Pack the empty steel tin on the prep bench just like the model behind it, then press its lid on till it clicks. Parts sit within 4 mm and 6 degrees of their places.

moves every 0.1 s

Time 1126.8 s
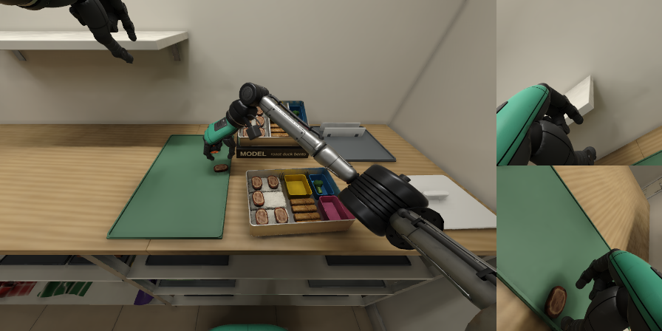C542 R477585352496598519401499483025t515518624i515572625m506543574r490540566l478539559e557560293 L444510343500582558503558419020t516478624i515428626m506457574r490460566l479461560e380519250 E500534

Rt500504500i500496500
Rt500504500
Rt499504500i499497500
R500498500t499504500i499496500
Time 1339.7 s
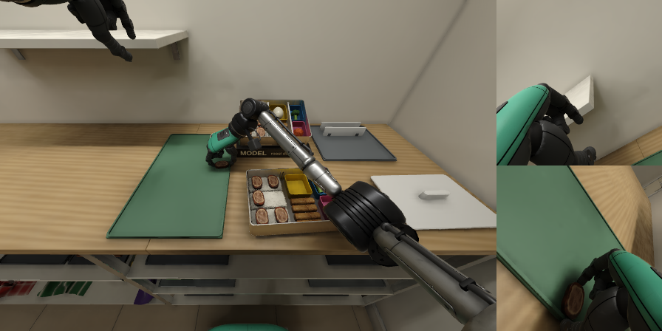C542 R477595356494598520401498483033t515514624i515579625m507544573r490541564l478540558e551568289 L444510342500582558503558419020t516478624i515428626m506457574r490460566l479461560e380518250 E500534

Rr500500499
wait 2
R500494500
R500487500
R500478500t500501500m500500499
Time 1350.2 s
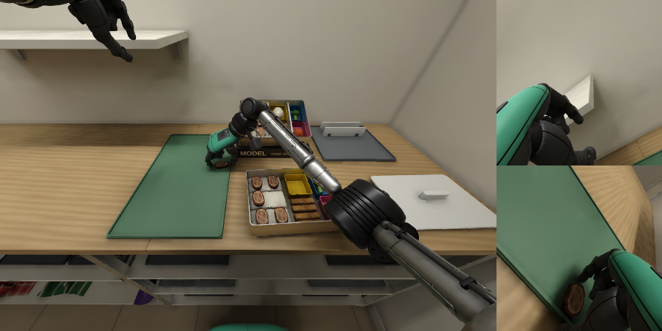C542 R477595356494598519402498481041t515509624i515585625m506544574r490540566l478539559e551567290 L444510342500582558503558419020t516478624i515428626m506457574r490460566l479461560e380518250 E500534

Rt500504500
Rt500504500i500494500
Rt500503500i500495501
Rt500503500
Rt500504500i501500500
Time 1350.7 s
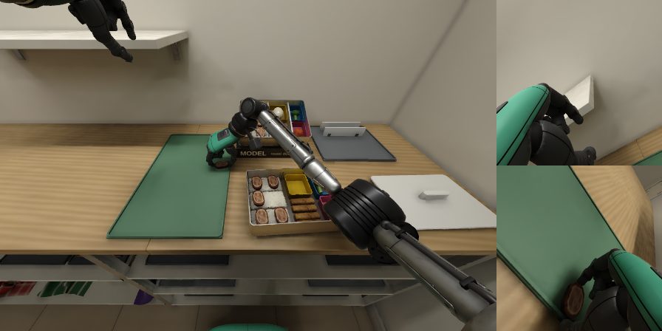C542 R477595356494598519402498481032t515514625i515579626m506544574r490540566l478539559e551567290 L444510342500582558503558419020t516478624i515428626m506457574r490460566l479461560e380518250 E500534

Rt500504500
Rt500501500i500496500m500500499r500500499
Ri500495500m500500498r500500498l500500499
hold
Rr500500498l501500498
Rm500500499
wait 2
R501494500
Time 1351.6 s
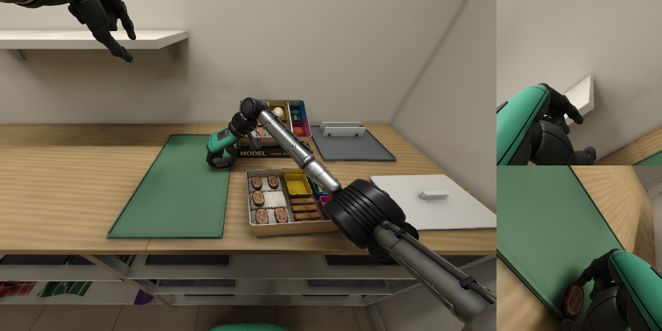C542 R477595356494598519402498481032t515514625i515578626m506544572r490540564l479539557e551567290 L444510342500582558503558419020t516478624i515428626m506457574r490460566l479461560e380518250 E500534

R501487500
R500478500
R500473500
R500476500500500499500t500502500i500497500
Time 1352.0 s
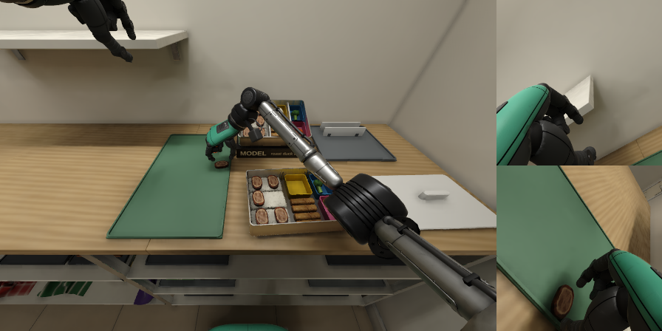C542 R477588356494598519402498481030t515515625i515575625m506544572r490540564l479539557e551564291 L444510342500582558503558419020t516478624i515428626m506457574r490460566l479461560e380518250 E500534

R500487500t500503500
Rt500503500i500497500m500500503r500500503l500500502
Rt500505500i500495500
Rt500505500i500495500r500500502
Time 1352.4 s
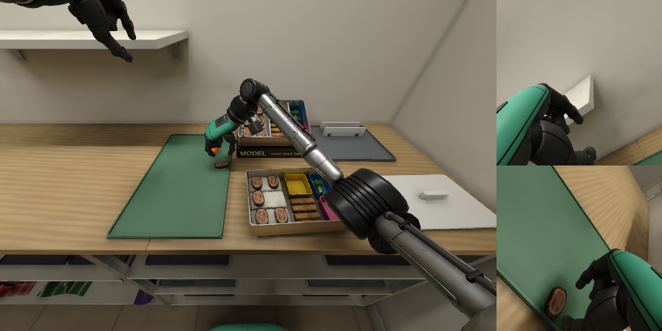C542 R477585356495598519402499481025t515518625i515572626m506543574r490540566l479539559e550562292 L444510342500582558503558419020t516478624i515428626m506457574r490460566l479461560e380518250 E500534

Rt500505500i500495500
Rt500505500i500494500
Rt500505500i500494500
R500499500t500505500i500494500
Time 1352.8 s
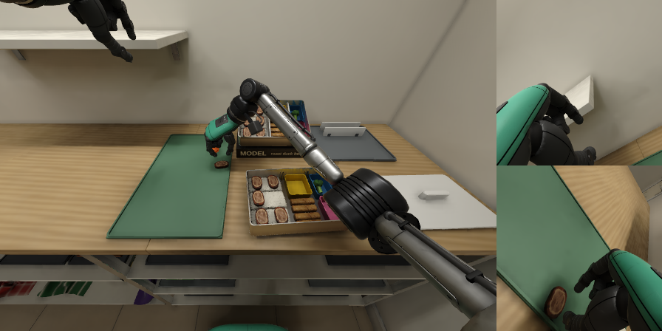C542 R477585356495598519402499481015t515524625i515565626m506544574r490540566l479539559e550562292 L444510342500582558503558419020t516478624i515428626m506457574r490460566l479461560e380518250 E500534

R500496500t499505500i500494500
R500492500t499505500i500494500
R500489499t500505500i501494500
R500487499t500501500i500502500
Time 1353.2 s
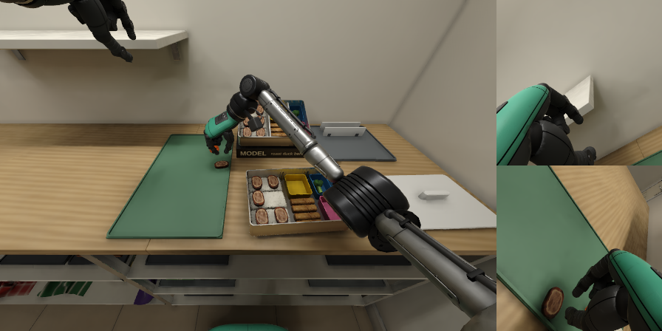C542 R477582356495598519402499481006t515530625i516558626m506544574r490540566l479539559e550561292 L444510342500582558503558419020t516478624i515428626m506457574r490460566l479461560e380518250 E500534

R498490500500501500500t500493500i499512500
R497496501500502500500t500487500i499518500
R497500501t500483500i499520500
Rt500484500i500517500
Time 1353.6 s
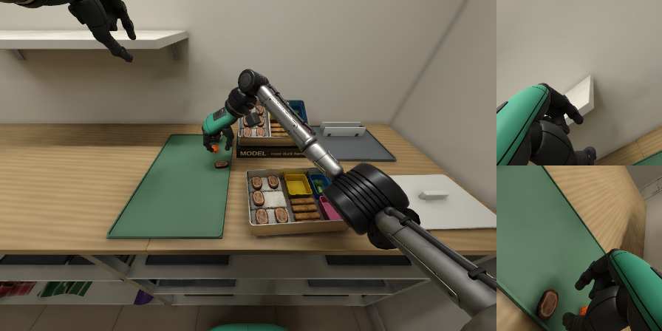C542 R476580356496598519402499483025t515519625i515574626m506544575r490540566l479539559e549559293 L444510342500582558503558419020t516478624i515428626m506457574r490460566l479461560e380518250 E500534

Ri500511499
hold
hold
hold
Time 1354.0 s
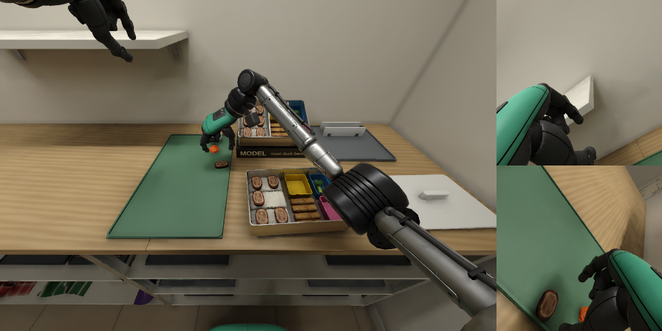C542 R476580356496598520402499483041t515509625i515585625m506544575r490540566l479539559e549559293 L444510342500582558503558419020t516478624i515428626m506457574r490460566l479461560e380518250 E500534

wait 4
R502506500
R504512499500500501500
R504519499
R502523500
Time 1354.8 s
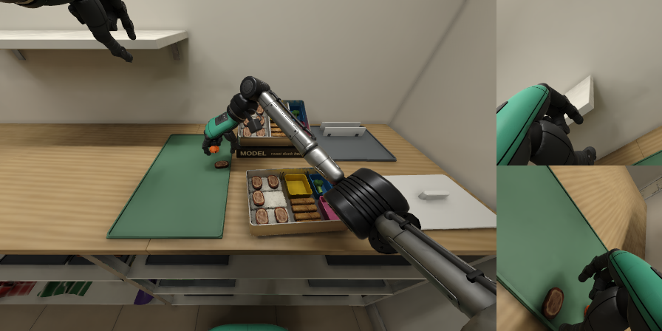C542 R477584356495598520402498483041t515509625i515585625m506544575r490540566l479539559e551562292 L444510342500582558503558419020t516478624i515428626m506457574r490460566l479461560e380518250 E500534

R500525500
R500524500
R500519499
R500513500
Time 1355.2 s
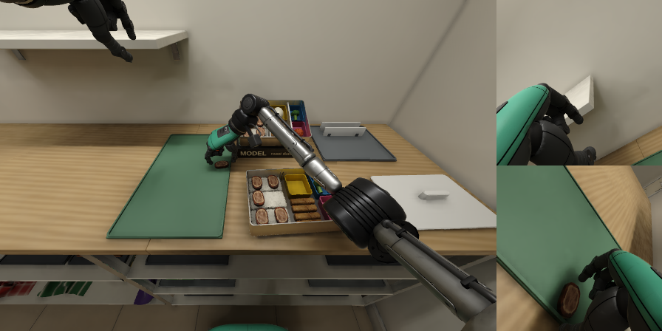C542 R477594356495598519402498483041t515509625i515585625m506544575r490540566l479539559e551566290 L444510342500582558503558419020t516478624i515428626m506457574r490460566l479461560e380518250 E500534

R500506500
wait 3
R500500500
Rt500502499i500496500
Rt500505499i500494500
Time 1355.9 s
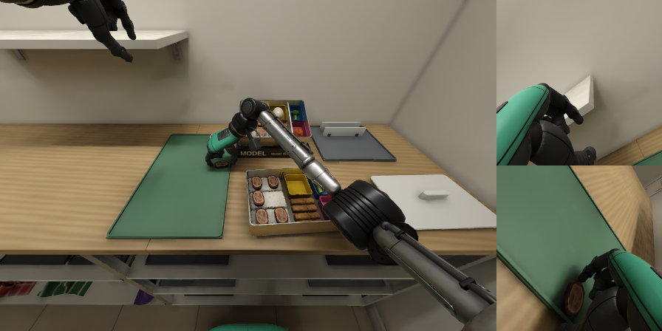C542 R477595356495598519402498483039t515510624i515584625m506544575r490540566l479539559e551567290 L444510342500582558503558419020t516478624i515428626m506457574r490460566l479461560e380518250 E500534

Rt500505500
Rt500505500i500494500
Ri500495500
Rt500503500i500495500
Rt501500500i500498500m500500499
Rm500500498r500500498l500500499
hold
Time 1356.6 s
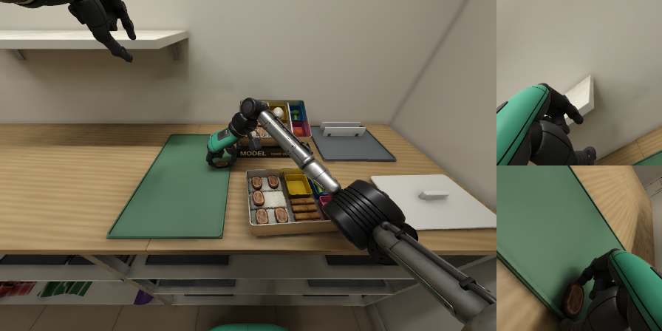C542 R477595356495598520402498483032t515514624i515579625m506544573r490540565l478539559e551567290 L444510342500582558503558419020t516478624i515428626m506457574r490460566l479461560e380518250 E500534

Rt500501500m500500498l500500498
hold
Rr500501499
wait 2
R501495500
R501488500
R500478500
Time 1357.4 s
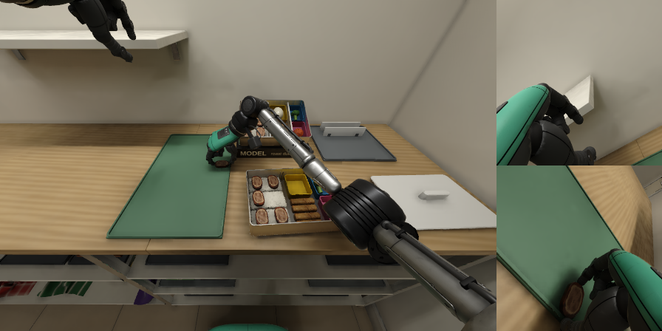C542 R477593356495598519402498483032t515515624i515579625m506544572r490541563l478539557e551566290 L444510342500582558503558419020t516478624i515428626m506457574r490460566l479461560e380518250 E500534

R500472500t500502500i500497500
R500475499500500499500
R500487499t500502500
Rt500503500i500497500m500500503r500499503l501500502
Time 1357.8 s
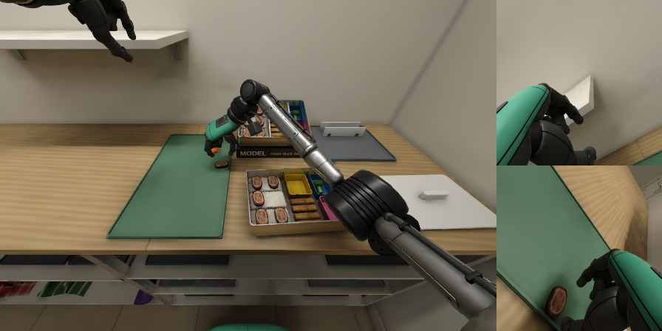C542 R477585356496598520401499483029t515516624i515576625m506544572r490541563l478539557e550562292 L444510342500582558503558419020t516478624i515428626m506457574r490460566l479461560e380518250 E500534

Rt500504500i500495500
Rt500504500m500500502
Rt500504500i500496500l500500501
Rt500504500i500496500
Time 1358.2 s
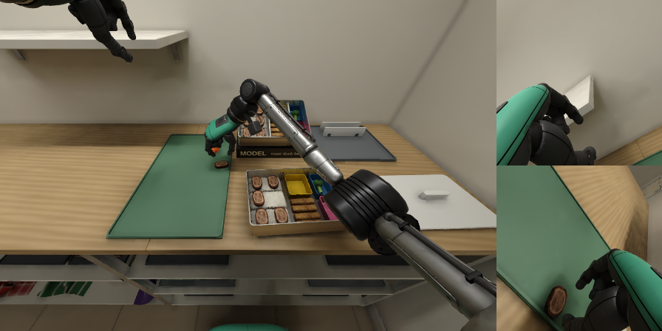C542 R477585356496598519401499483022t515521624i515572625m506544574r490540566l479539559e550562291 L444510342500582558503558419020t516478624i515428626m506457574r490460566l479461560e380518250 E500534

Rt500504500i500496500
R500499500t500504500i500496500 L501499500t500502501i500498500
R500496500t500504500i500495500 L507497503499503501500t500507501i500493500
R500493500t500504500 L516495508497508501500t500513500i500487499
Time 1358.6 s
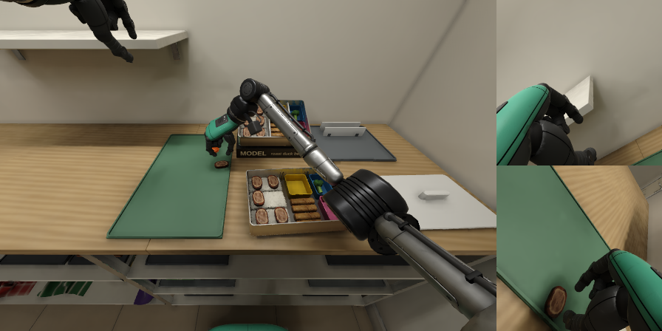C542 R477584356496598519401499483015t515525624i515567625m506544574r490540566l479539560e550562292 L445510343500582558502558418024t515480625i515426626m506457574r490460566l479461560e380518250 E500534

R500489500t500504500i500495500 L528496513494513502500i500489500
R501487500t499504500i500495500 L537497518493516503500
R504489497500504500500t499504500i500495500 L546499522492519505500
R509495492499509500500t499504500i500495500 L550501524492522506500e528486533
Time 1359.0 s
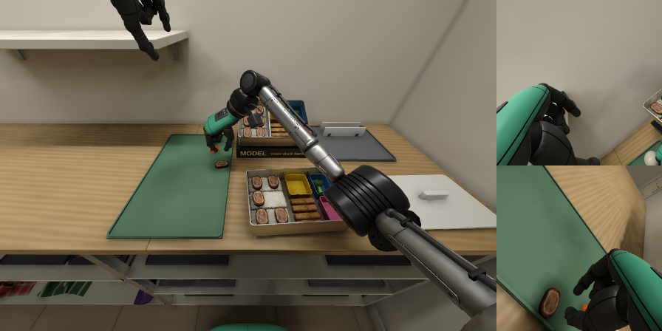C542 R478580356496598520401499485008t515530624i515562625m506544574r490540566l479539560e551561292 L459508350508587548481549415040t515491624i515415626m506457574r490460566l479461560e387514261 E500534

R515499488498515500500t500505500i500495500 L547514521492524507500
R519499485498520500500t500505500i500495500e532515493 L538530517492524507500
R522499482498524500500t501505500i501495500e541511493 L524546512492523507500
R523500479497526500500t500505500i501494500e540511490 L511555507493523508500
